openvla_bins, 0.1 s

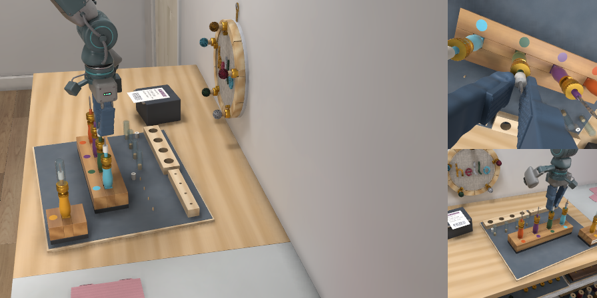R -287 -48 1358, -6 84 55, -42 -52 75, 10. Base. Camera 822, 4 -86 -51

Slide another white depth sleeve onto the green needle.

128 128 128 128 128 128 0 128 128 128
